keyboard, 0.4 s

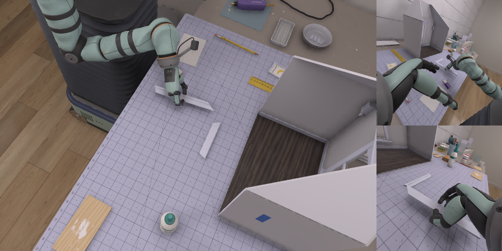R 64 800 489, 46 88 -10, -22 0 -98, 9, tips 15 23 91, 15 53 92, 5 37 56. L 85 631 795, -72 51 -46, -56 -5 83, 81, tips 13 10 103, 18 -89 104, 3 -89 105. Camera 834, 9 89 44, 100 -10 0

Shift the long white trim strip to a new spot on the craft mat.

R> a20 r7 s73 x4
